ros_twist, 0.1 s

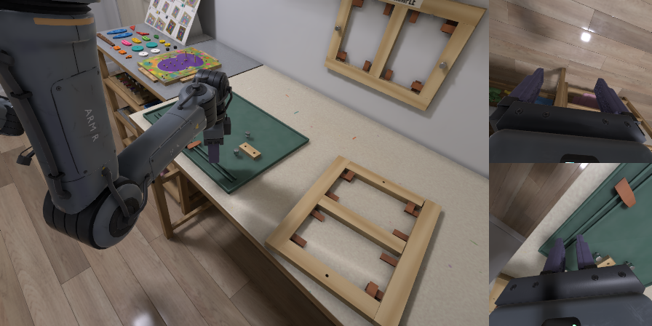R 331 -135 868, 0 -1 -100, 65 76 0, 24. L 60 269 694, 0 0 -100, 0 100 0, 94. Base. Camera -62 -555 1395, 57 44 -69, 66 -75 6

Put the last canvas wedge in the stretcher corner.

right_twist: {linear: {x: 0.003, y: 0.245, z: 0.000}, angular: {x: 0.00, y: 0.02, z: 1.21}}
right_gripper: {position: 0.024}
left_twist: {linear: {x: 0.000, y: 0.000, z: 0.000}, angular: {x: 0.00, y: 0.00, z: 0.00}}
left_gripper: {position: 0.094}
cmd_vel: {linear: {x: 0.000, y: 0.000}, angular: {z: 0.00}}
